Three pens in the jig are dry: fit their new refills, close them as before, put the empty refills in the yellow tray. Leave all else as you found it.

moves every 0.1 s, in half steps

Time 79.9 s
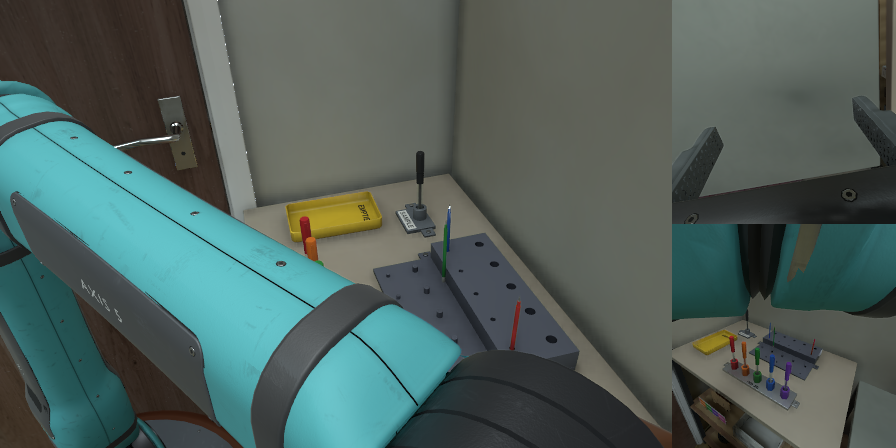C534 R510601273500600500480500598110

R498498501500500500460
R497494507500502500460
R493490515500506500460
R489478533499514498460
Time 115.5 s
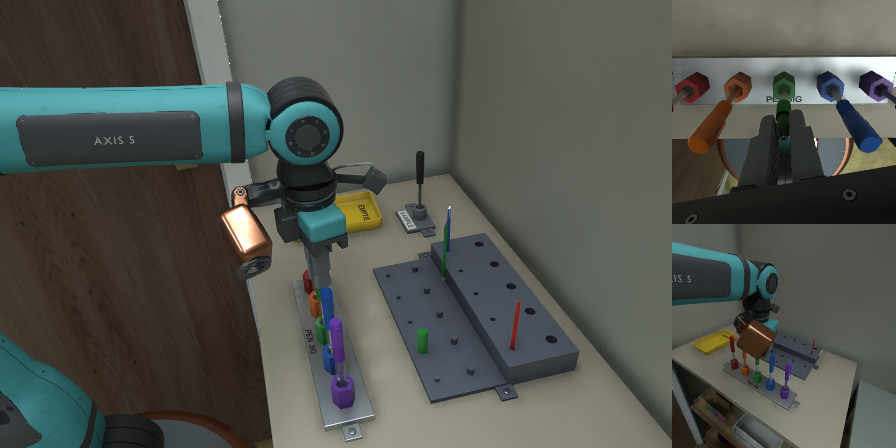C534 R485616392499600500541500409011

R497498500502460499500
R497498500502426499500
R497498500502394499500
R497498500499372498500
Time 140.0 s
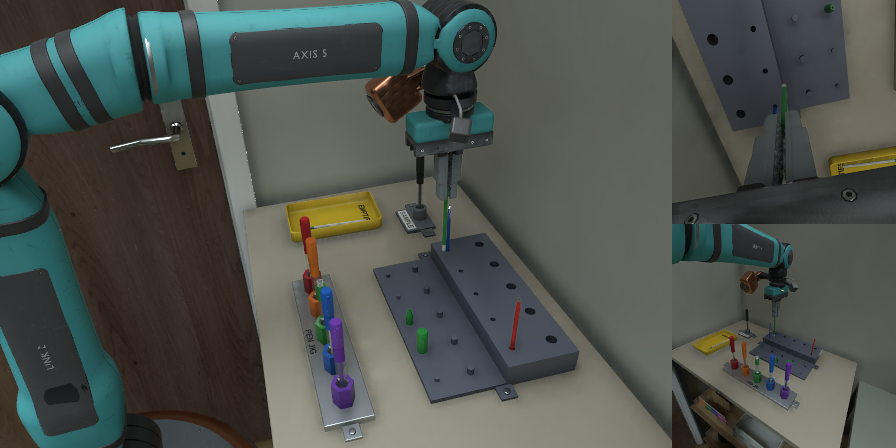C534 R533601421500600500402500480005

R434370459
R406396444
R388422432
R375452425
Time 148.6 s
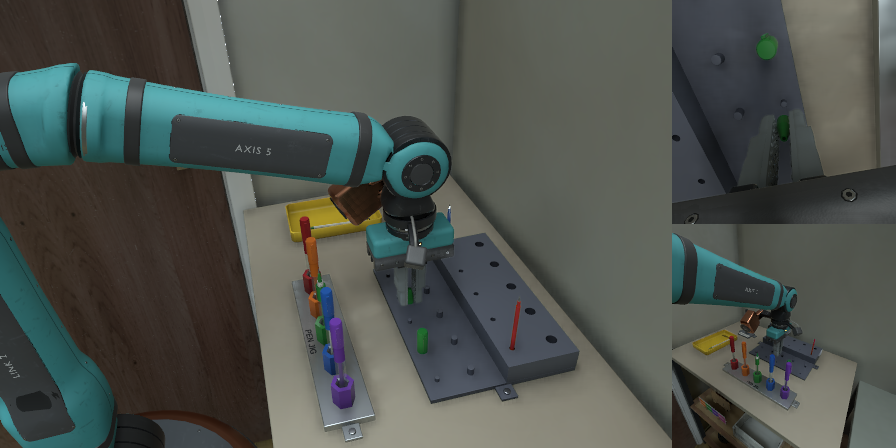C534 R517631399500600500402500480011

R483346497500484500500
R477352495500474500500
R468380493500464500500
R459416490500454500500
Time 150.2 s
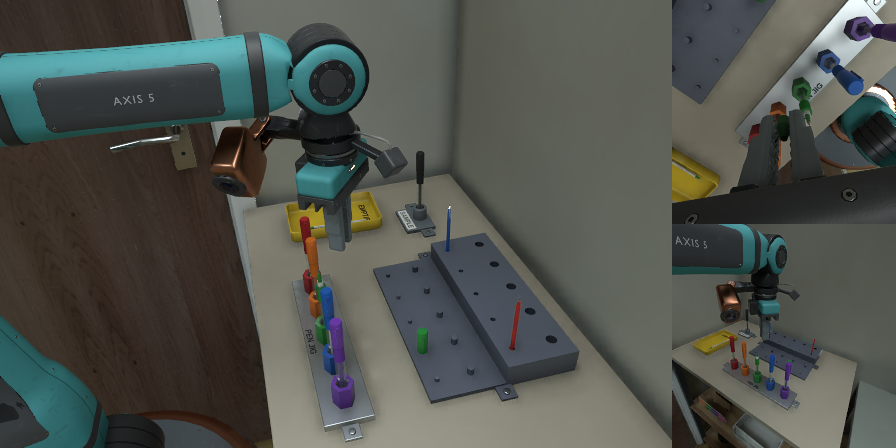C534 R494603394500600501458501409011

R454508491498450501500
R459518490498454501500
R470530492500468500500
R479536495500480500500
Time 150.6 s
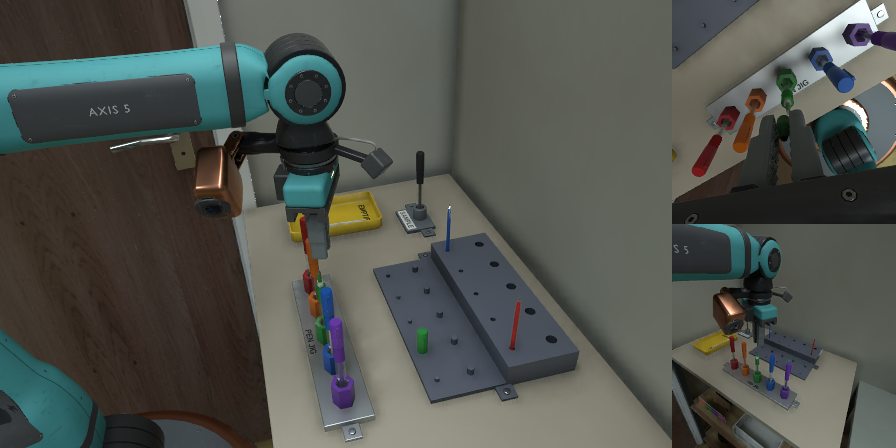C534 R487604393500600500484500401011

R489530498
hold
hold
hold
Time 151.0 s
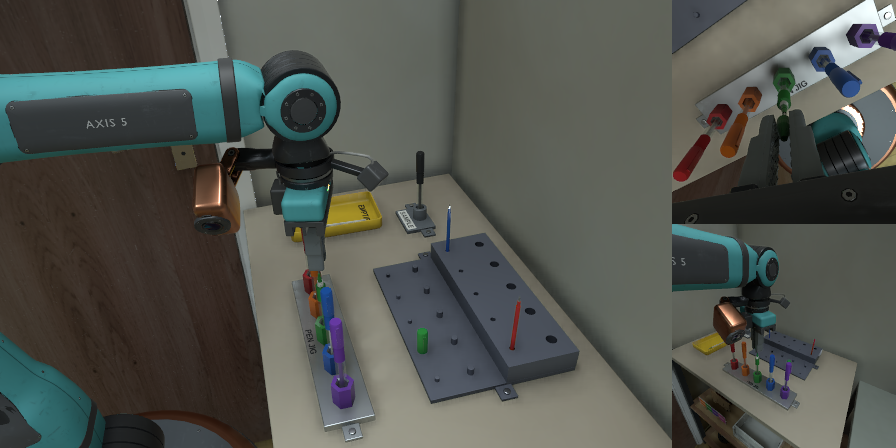C534 R485609392500600500490500400011

hold
R499512498
R500524500
R500532500
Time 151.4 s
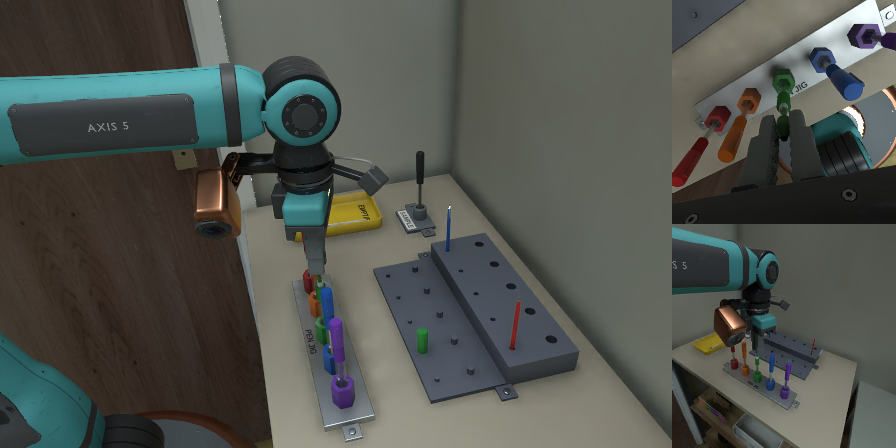C534 R485610392500600500490500400011

R498532501
R497528500
R497522500
R497514500
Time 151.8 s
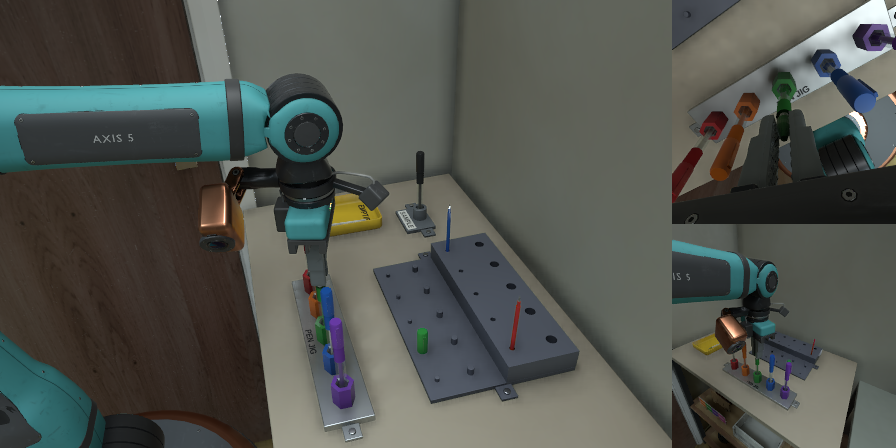C534 R485616393500600500490500400011

hold
hold
hold
R497502500500528500500
R497502500500558500500
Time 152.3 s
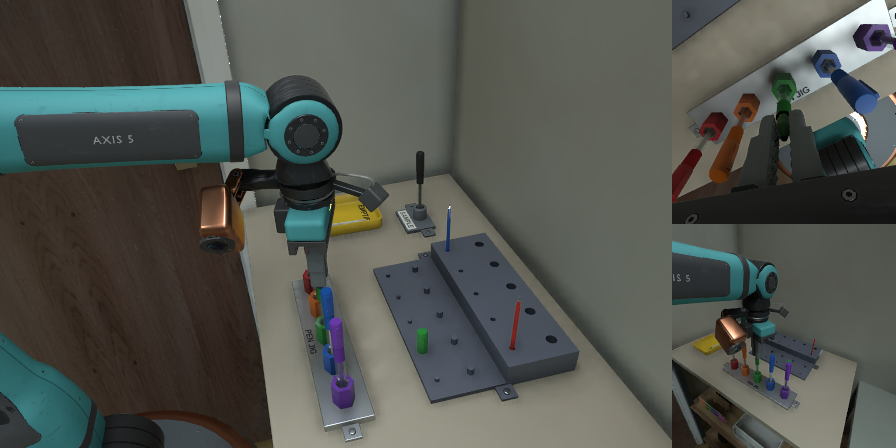C534 R485616393500600500488500401011

R497502500500598500500
R499502498500626500500
R499502498500644500500
R500502500502652499500
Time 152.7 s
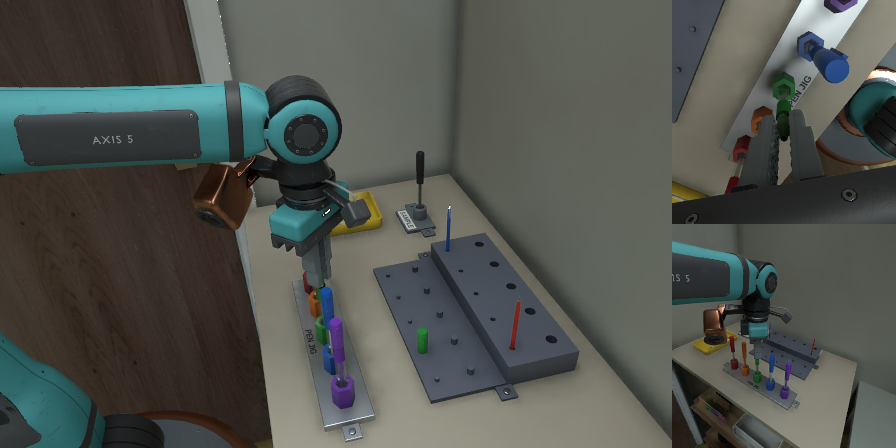C534 R485616392500600500436500423011

R498502501502654499500
R497502500502654499500
R497502500500654500500
R497502500500654500500
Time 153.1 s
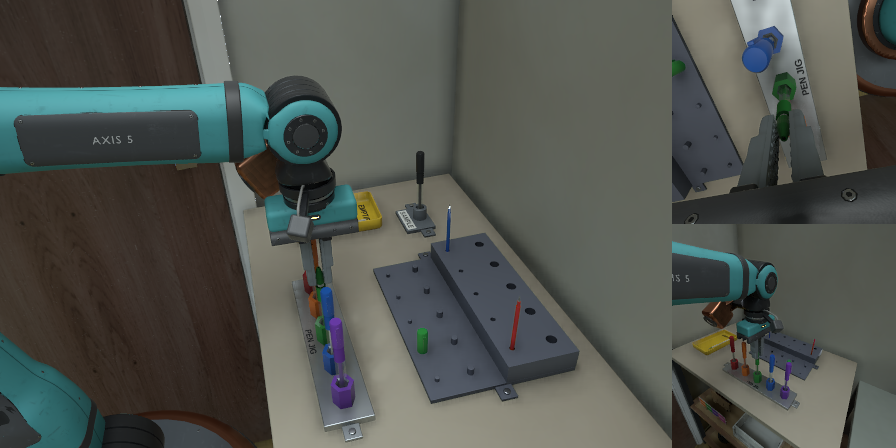C534 R485616392500600500400500494011

R497502500500654500500
R499502498502654499500
R499502498502654499500
R499502498502654499500
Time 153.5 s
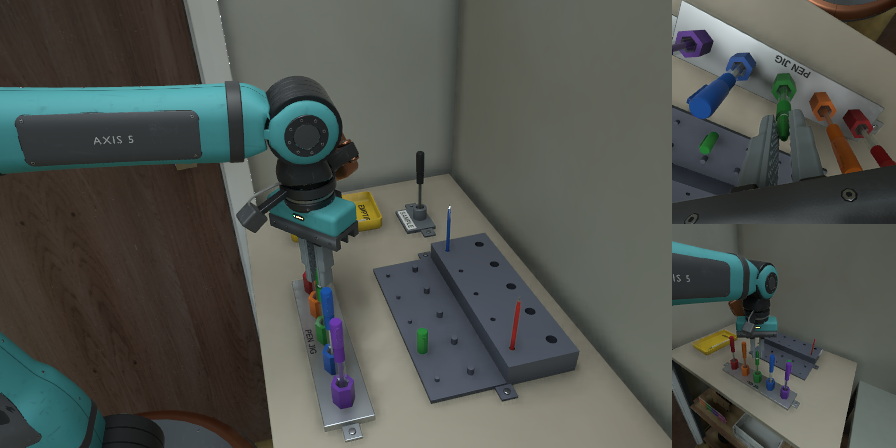C534 R485616392500600500421500561011

R497502500500654500500
R498502501500654500500
R498502501497654500500
R498502501499654498500
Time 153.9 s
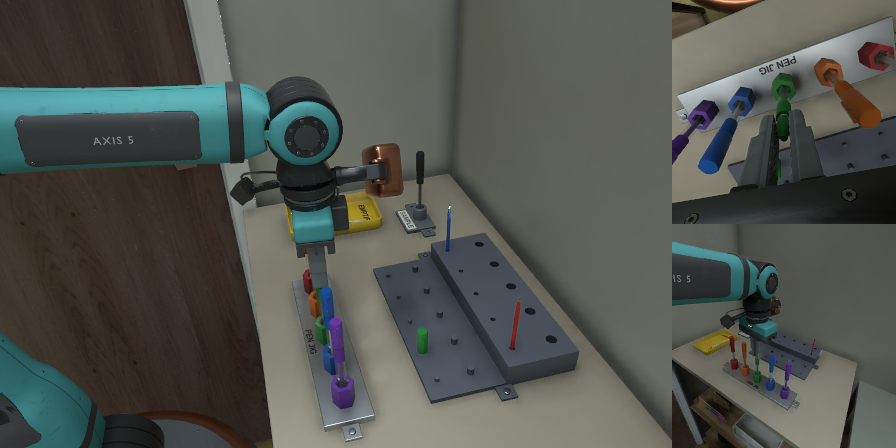C534 R485616392500600500501500600011

R497502500499654498500
R497502500500654500500
R497502500500654500500
R497502500500654500500
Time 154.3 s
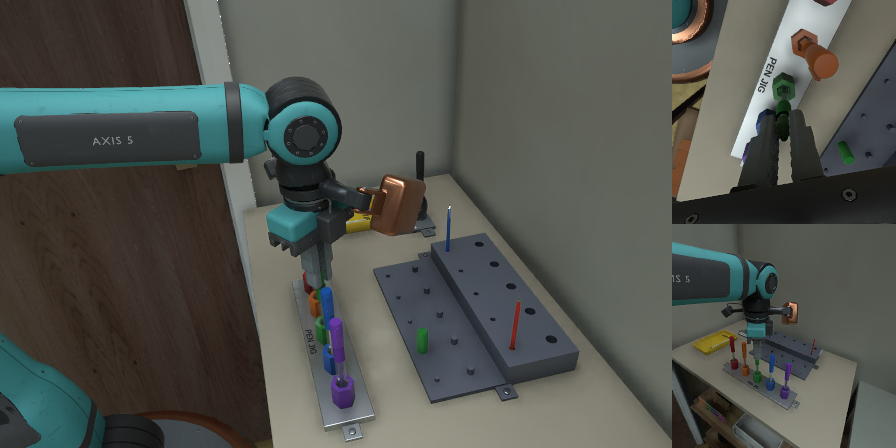C534 R485616392500600500574500567011

R497502500500654500500
R497502500498654501500
R497502500498654501500
R500502500498654501500
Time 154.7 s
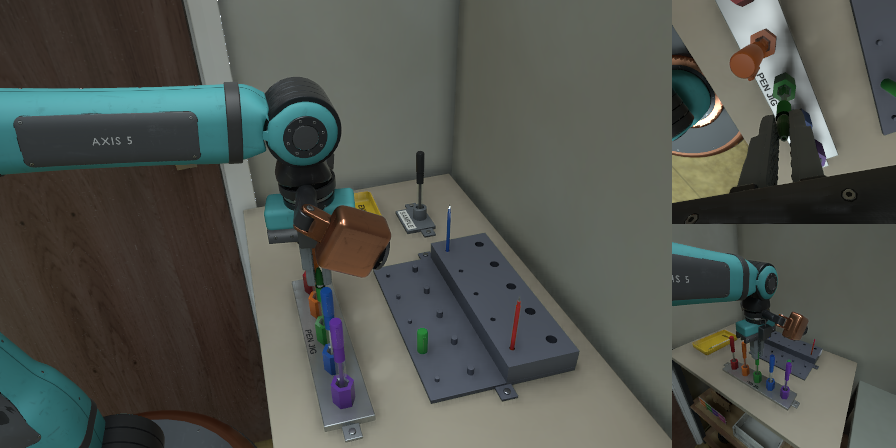C534 R485616392500600500600500492011

R500502500500654500500
R498502501500650500500
R497502500501628502500
R497500500501600502508
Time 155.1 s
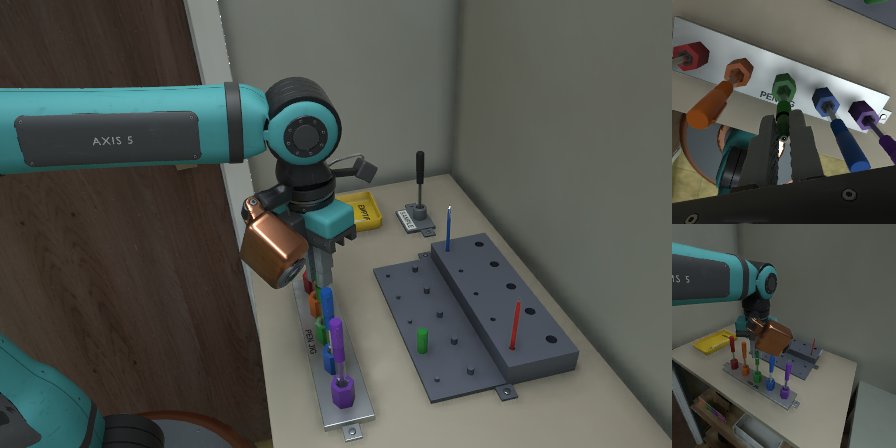C534 R485616393500600500564500423011

R497500500501562502500
hold
hold
hold
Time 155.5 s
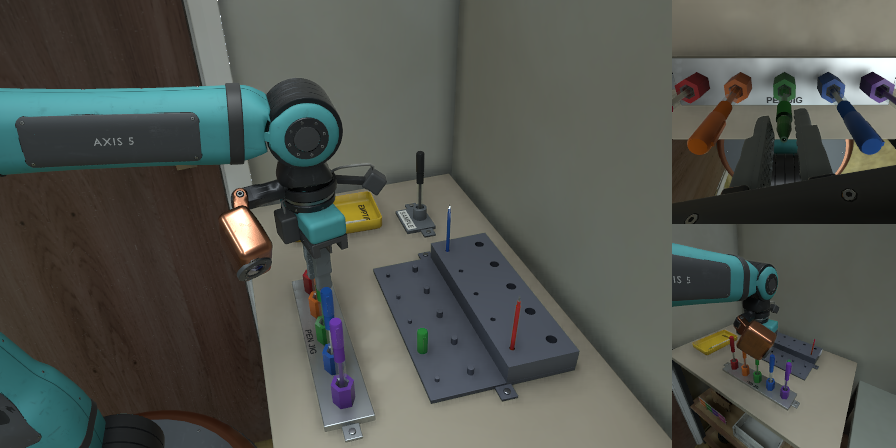C534 R485617393500600500541500409019

hold
hold
R499498498500472500500
R499498498500440500500
R499498498500400500500
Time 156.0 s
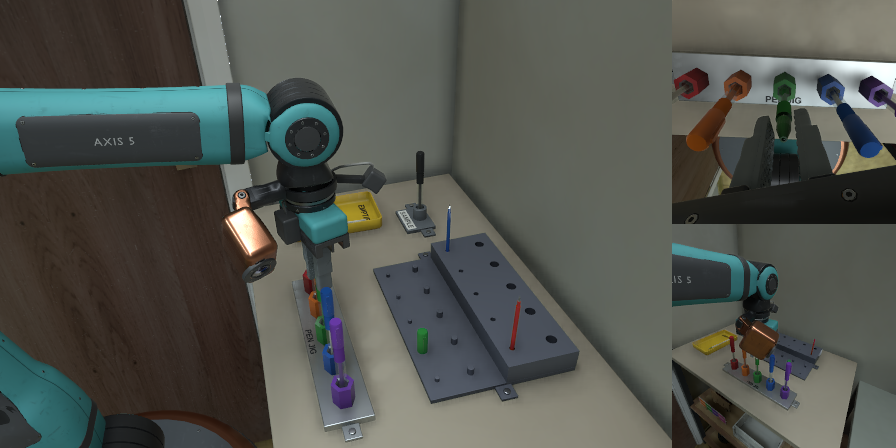C534 R485617392499600500551501414019

R498498501500374500500
R498498501500356500500
R498498501500348497500
R497498500500346497500
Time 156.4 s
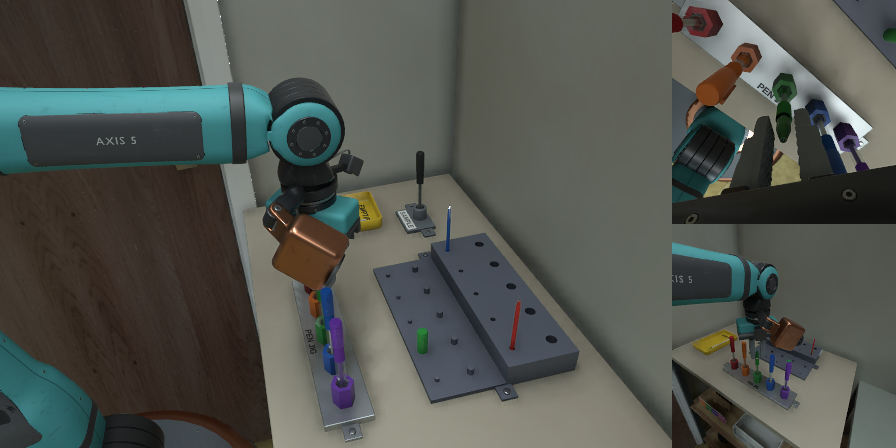C534 R486617393499600500595501468019

R497498500502346499500
R497498500500346500500
R499498498500344500500
R499498498500344500500
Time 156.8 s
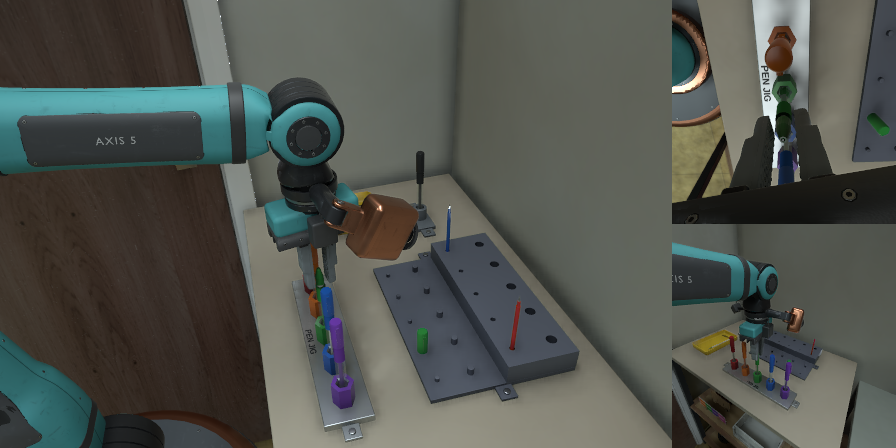C534 R485617393499600500588501548019

R497498500502344499500
R497498500502346499500
R497498500502346499500
R497496500502346499500
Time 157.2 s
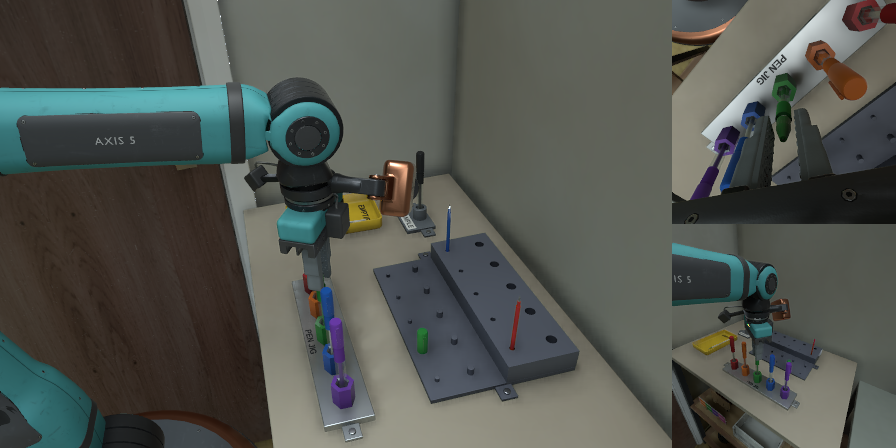C534 R485617393500600499524501597019

R499496498502346499500
R499498498500346500500
R499498498500344500500
R497498500500344500500
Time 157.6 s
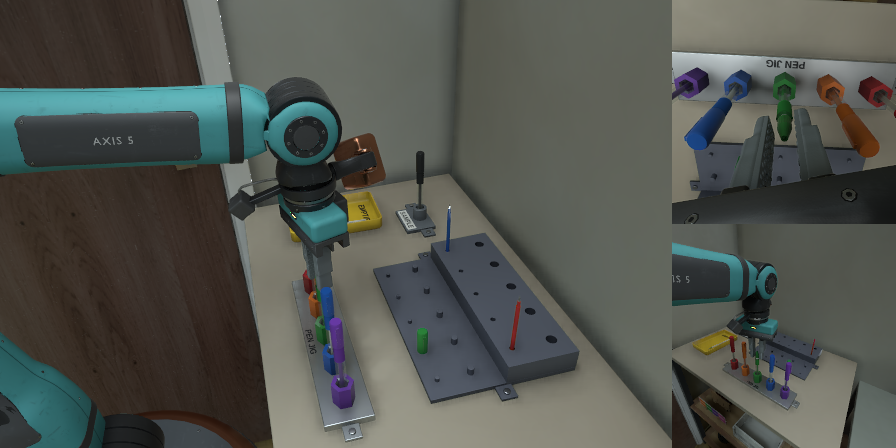C534 R485617392500600500453501588019

R497498500500344500500
R497498500501346502500
R498498501501346502500
R500498500501346502500
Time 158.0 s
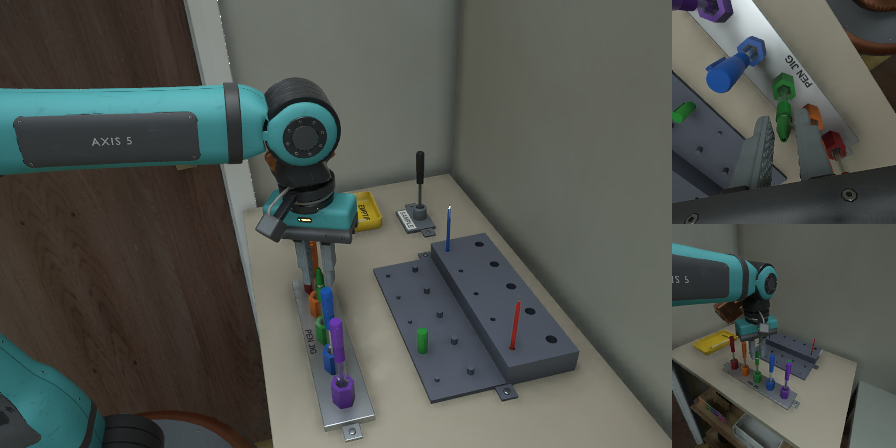C534 R485617392500600500401500515019

R500498500500346500500
R497498500500344500500
R497498500500344500500
R497498500500344500500
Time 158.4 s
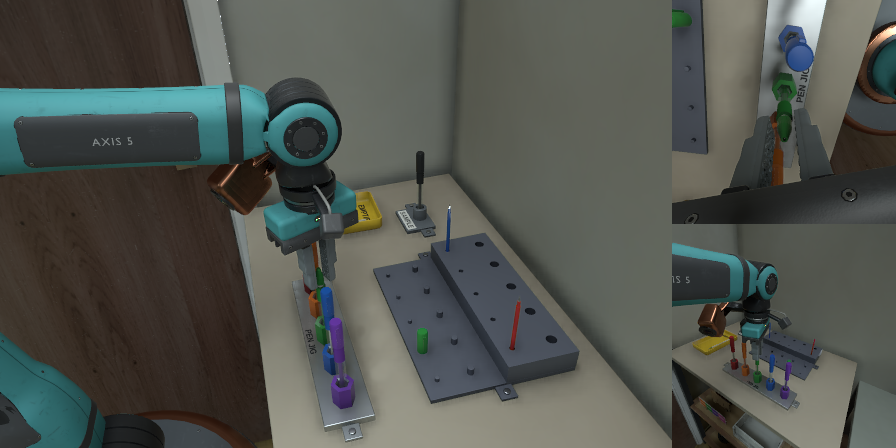C534 R485617392500600501423501437019

R497498500500350500500
R497498500500372500500
R497498500497400500500
R499498498497438500500
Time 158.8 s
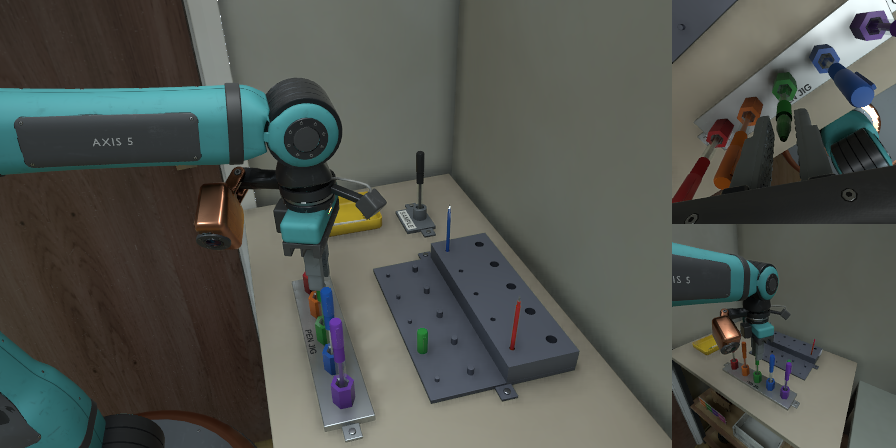C534 R485617392500600501485501401019

hold
hold
R498498501500498500490
hold
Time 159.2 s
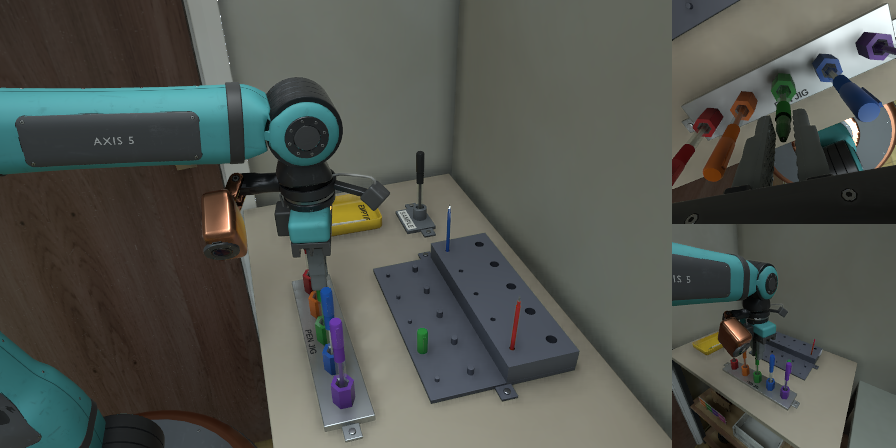C534 R485617392500600500498500400011

hold
hold
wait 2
R497498500502528499500
R497498500502560499500
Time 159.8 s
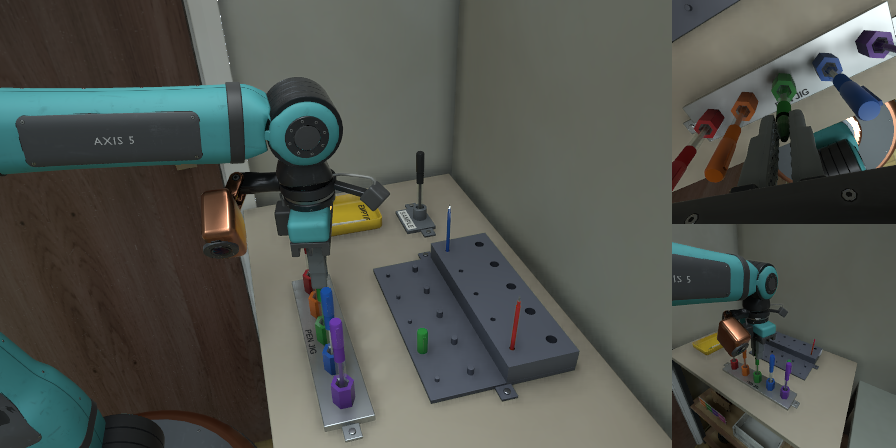C534 R485617392500600500493500400011

R497498500502600499500
R497498500500628500500
R497498500500644500500
R498498501500652500500
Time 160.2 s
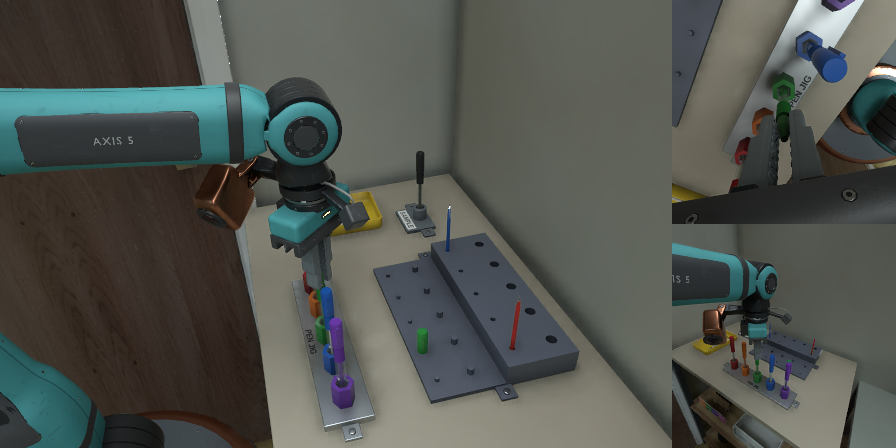C534 R485617392500600500433500426011

R498498501502654499500
R500498500502654499500
R499498498502654499500
R499498498502656499500
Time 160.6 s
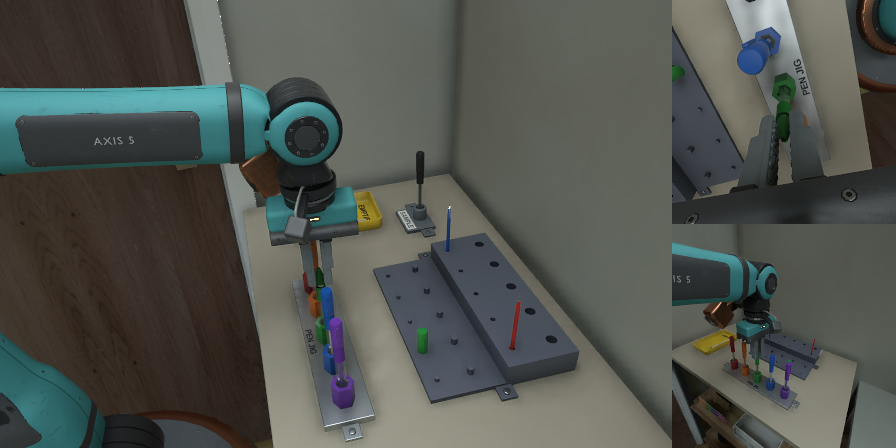C534 R485617392500600500400500499011

R497498500502656499500
R497498500502656499500
R497498500500654500500
R497498500499654498500
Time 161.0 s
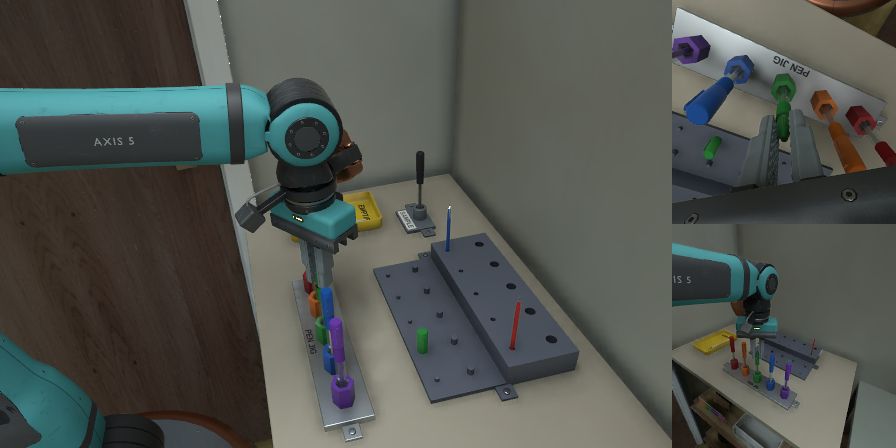C534 R485617392499600500432500573011

R497498500499654498500
R497498500499656498500
R497498500499656498500
R499498498500656500500
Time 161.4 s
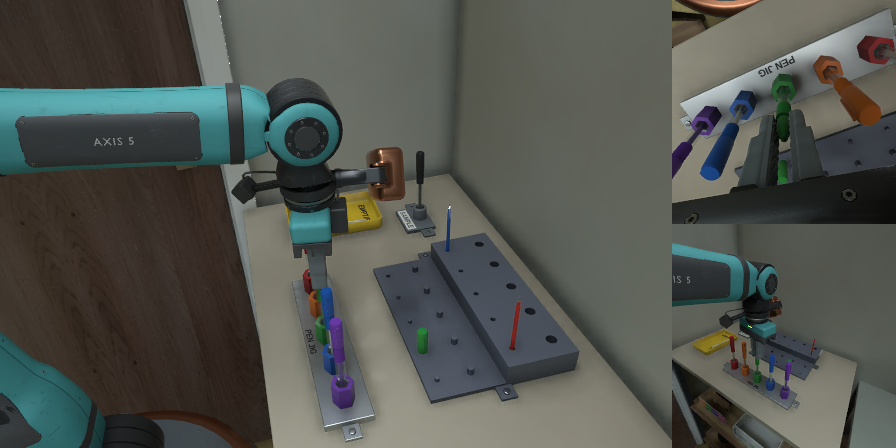C534 R485617392500600500498500600011

R499498498500654500500
R499498498500654500500
R497498500497654500500
R497498500497654500500
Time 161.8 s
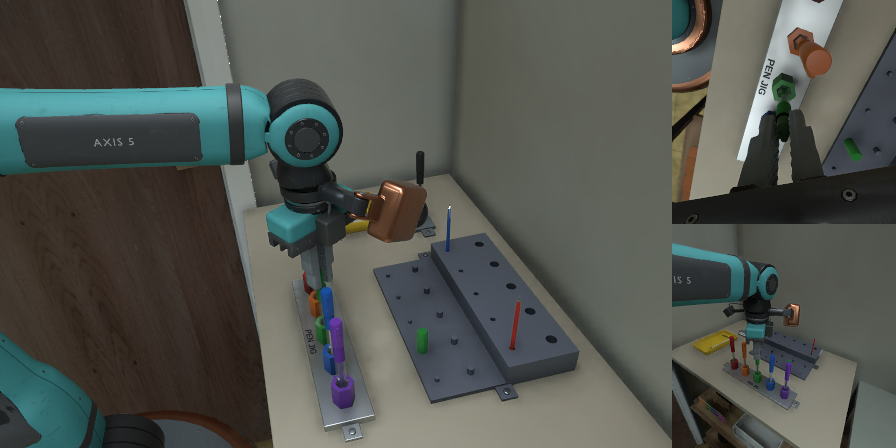C534 R485617392500600500579500561011

R497498500498654501500
R497498500500656500500
R498498501500656500500
R498498501500656500500
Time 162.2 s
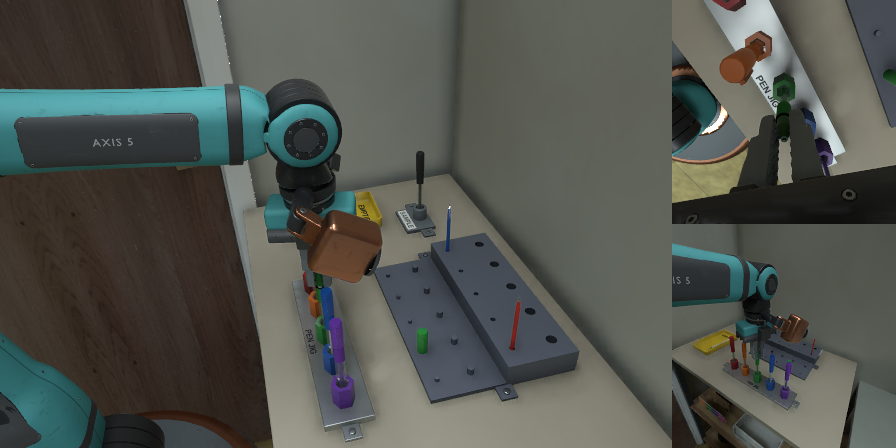C534 R485617392500600500598500482011

R498498501498654501500
R497498500501650502500
R497498500501628502500
R497498500501600502508
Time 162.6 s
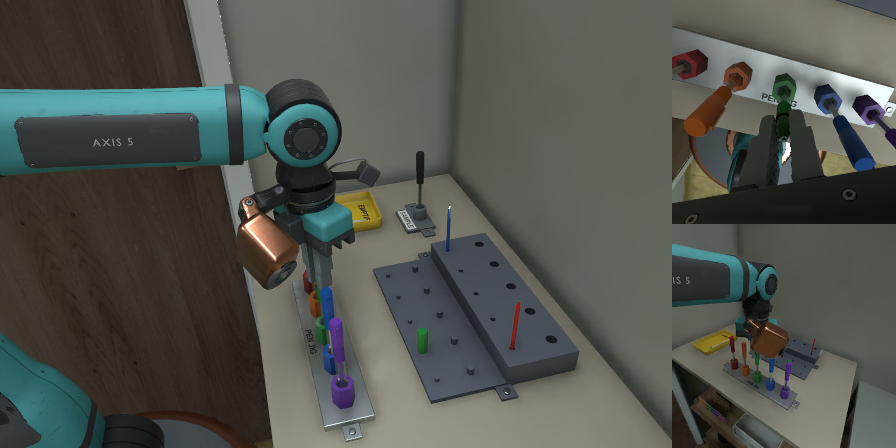C534 R485617392500600500558500419012

R497498500500562500500
hold
hold
hold
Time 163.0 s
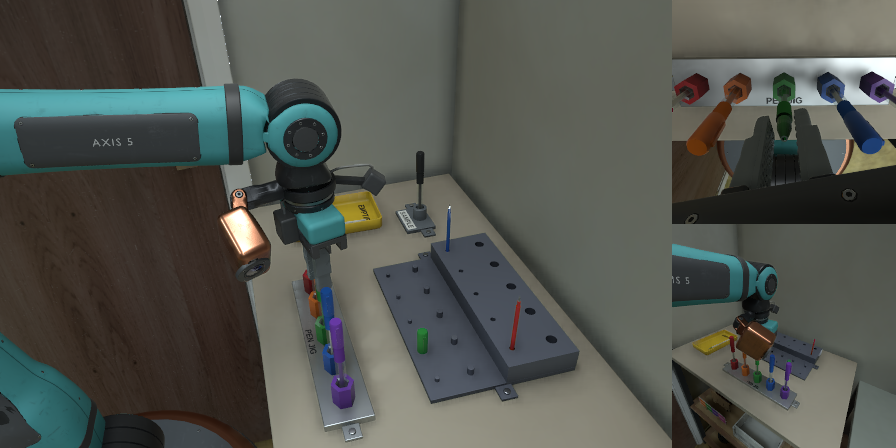C534 R485617392500600500541500409019

hold
hold
R500498500500472500500
R500498500500440500500
R500498500500400500500
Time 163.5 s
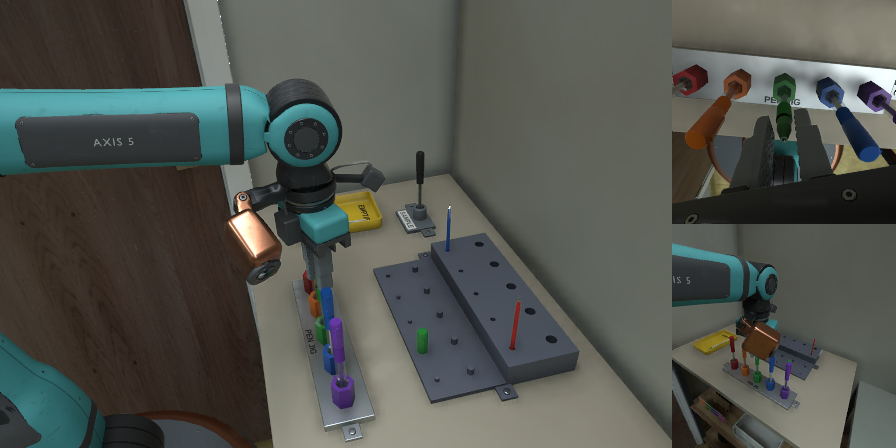C534 R485617392500600500550500414019

R497498500500372500500
R497498500500356500500
R497498500500348500500
R497498500500346500500
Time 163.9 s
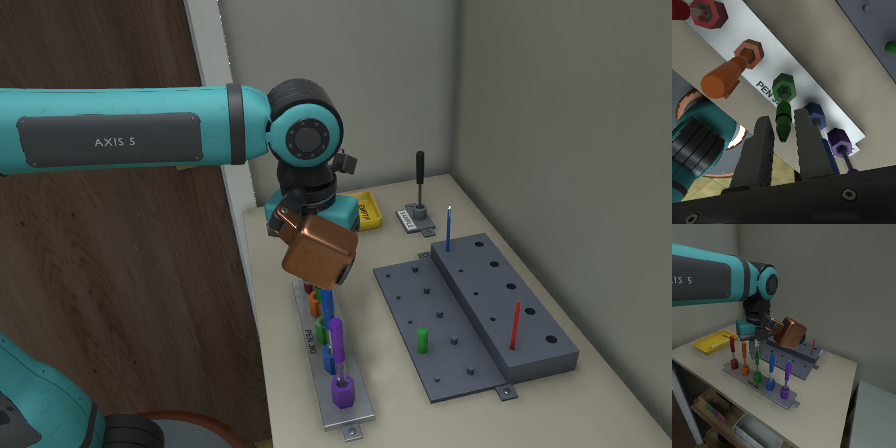C534 R485617392499600500597501478019

R497498500500346500500
R497496500499346498500
R497496500500346497500
R497498500502344499500
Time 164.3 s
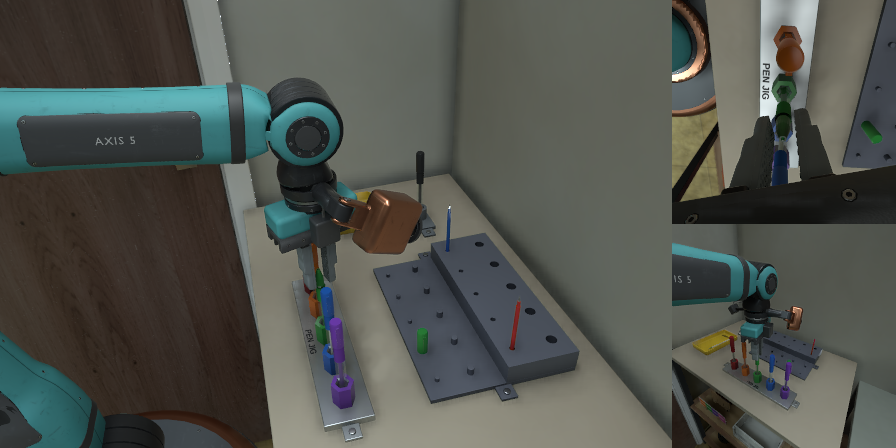C534 R485617393500600500582501557019

R499498498502344499500
R499498498500344500500
R499498498500346500500
R497498500500346500500
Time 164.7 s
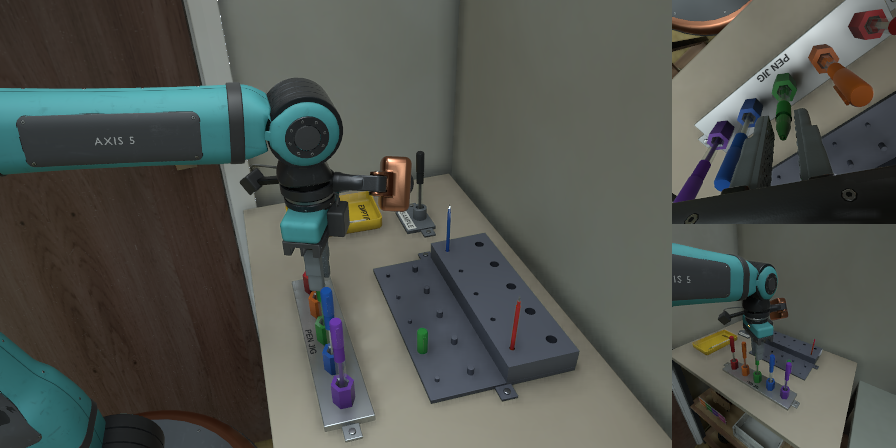C534 R485617392500600499523501597019

R497498500500346500500
R497498500502346499500
R497498500502346499500
R499498498501346502500
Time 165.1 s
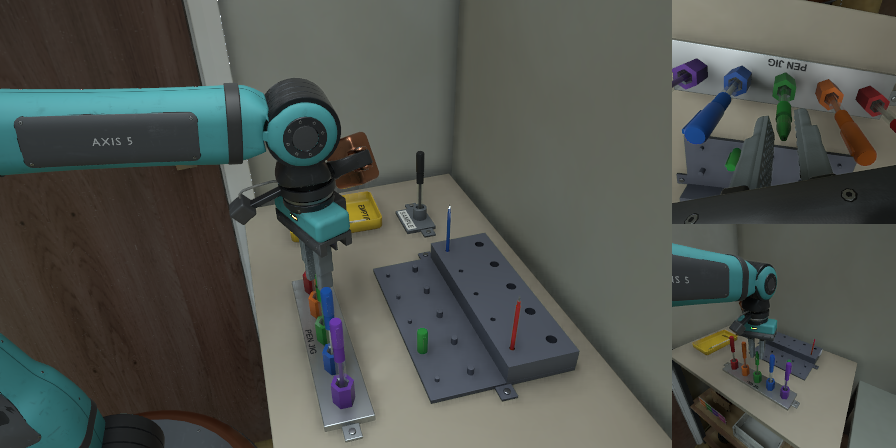C534 R485617392501600500436501577019

R500498500500344500500
R500498500500344500500
R498498501500344500500
R497498500500346500500
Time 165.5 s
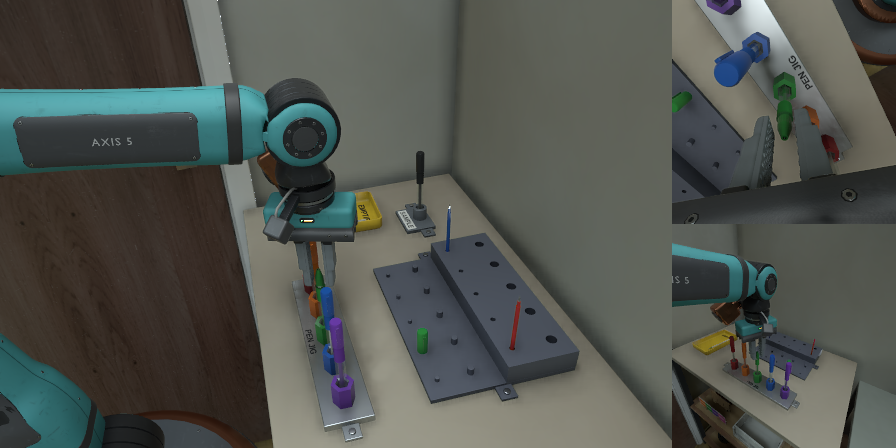C534 R485617392501600500400501504019

R497498500498346501500
R497498500498346501500
R497498500498344501500
R498498501500344500500
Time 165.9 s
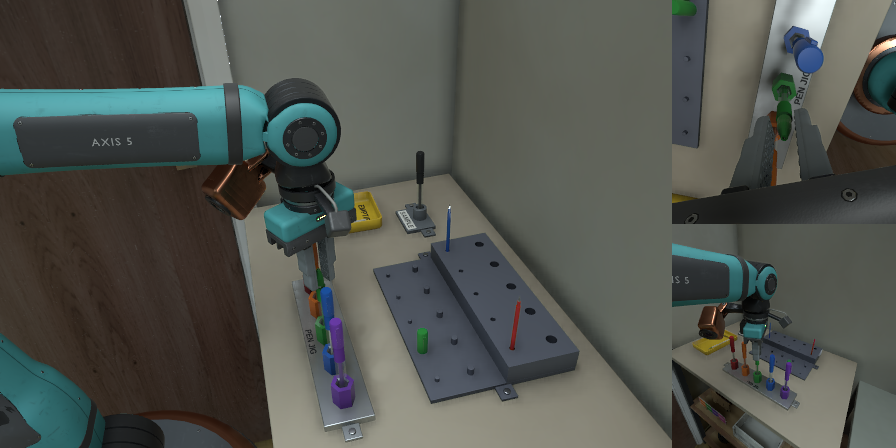C534 R485617392501600500430500429019

R500498500500350500500
R500498500500372500500
R499498498498400501500
R497498500498438501500
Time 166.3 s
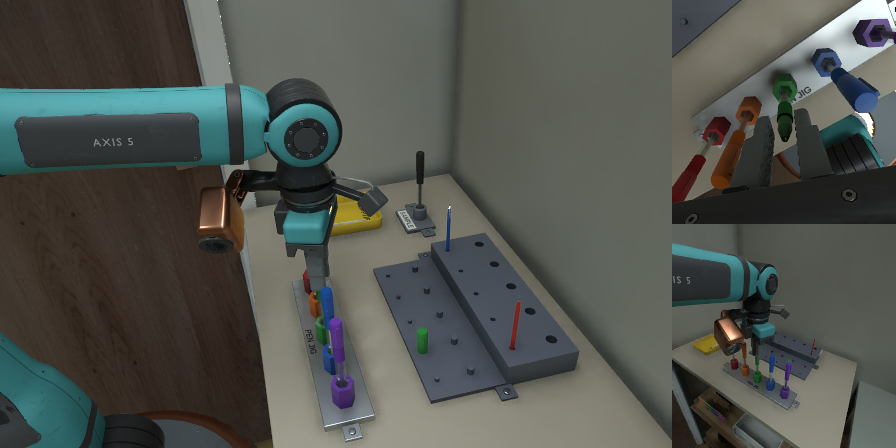C534 R486617392500600501490501401019

hold
hold
R497498500500498500490
hold
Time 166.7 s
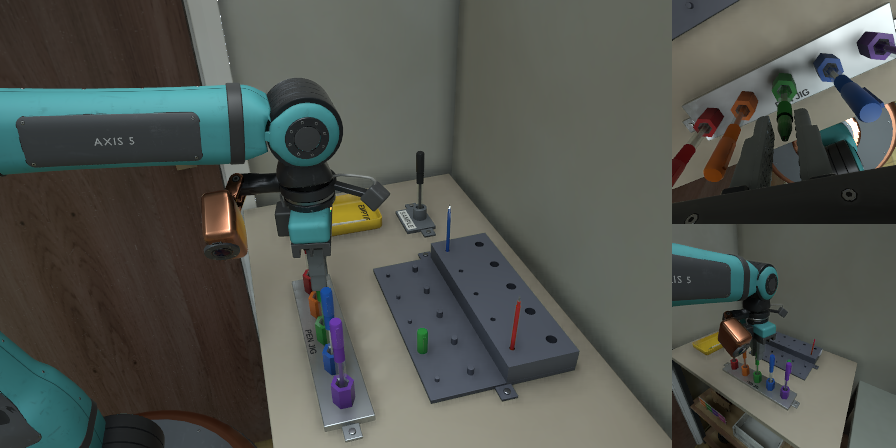C534 R485617393500600500498500400011

hold
hold
hold
R497498500500500500497
R497498500500500500506
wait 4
R499498498500528500500
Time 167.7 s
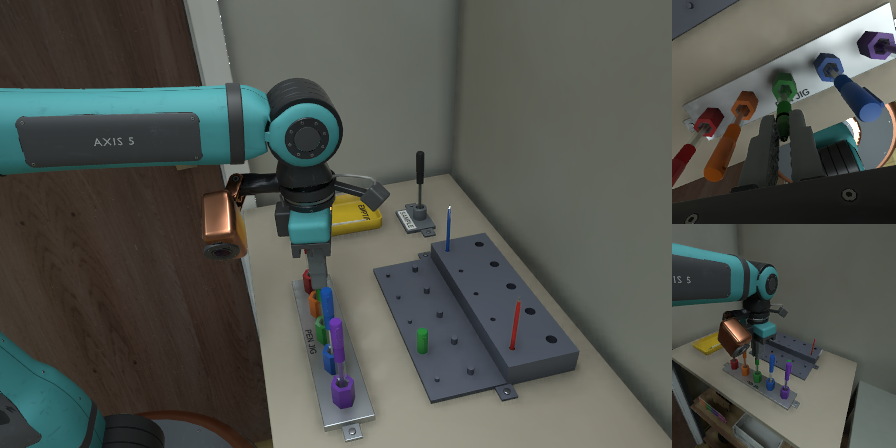C534 R485617393500600500498500400011

R499498498500560500500
R499500498500600500500
R497500500500626500500
R497500500500644500500
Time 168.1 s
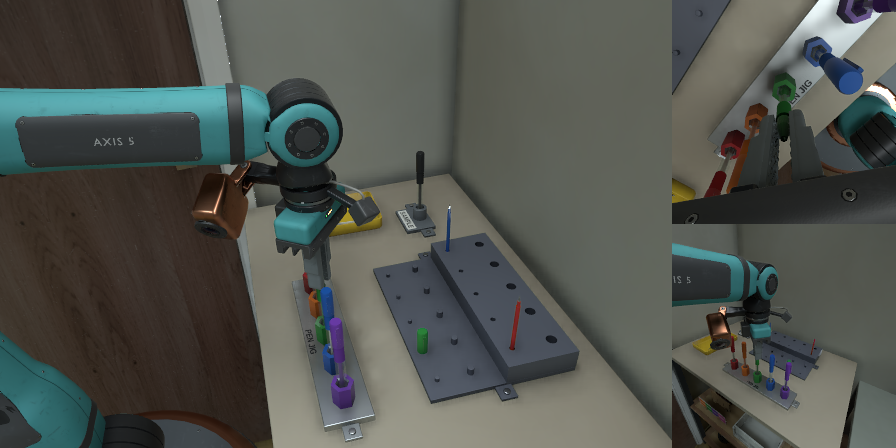C534 R485617392500600500450500414011

R497500500500652500500
R498500501500654500500
R498500501500654500500
R498500501500654500500
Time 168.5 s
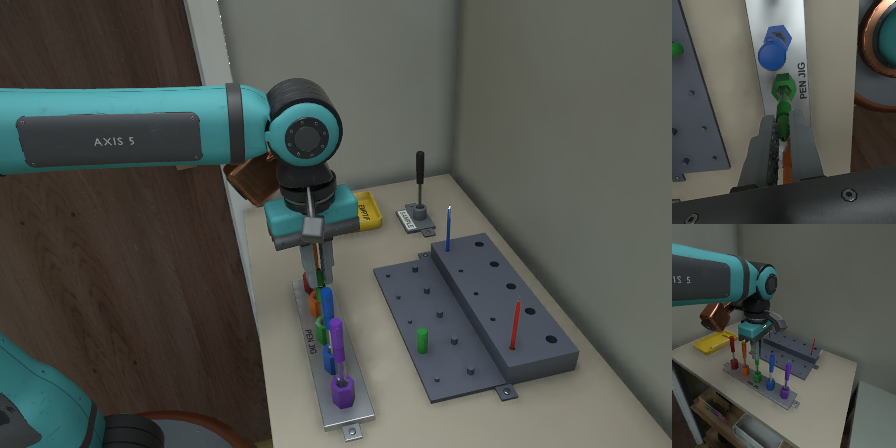C534 R485617393500600500402500478011

R499500498500654500500
R499500498502656499500
R499500498500656497500
R497500500499656498500
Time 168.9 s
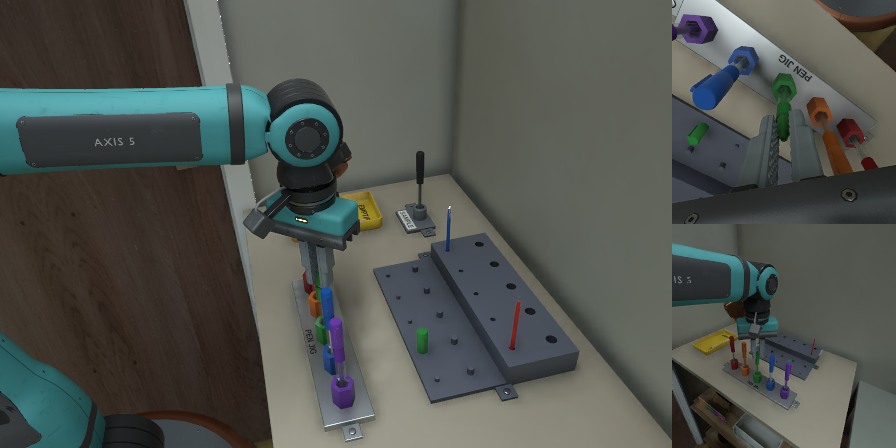C534 R486617392500600500413500549011

R497500500499654498500
R497500500500654500500
R497500500500654500500
R497500500500654500500
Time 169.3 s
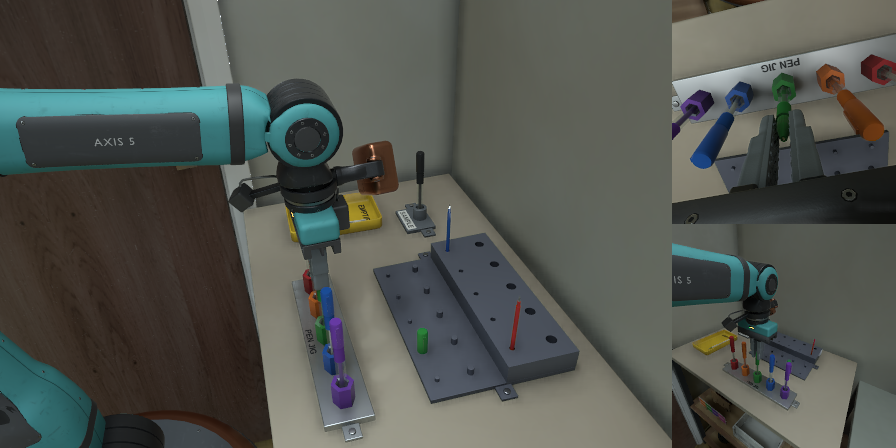C534 R485617392500600500487500599011

R497500500500656500500
R497500500499656498500
R497500500499656498500
R498500501500654500500
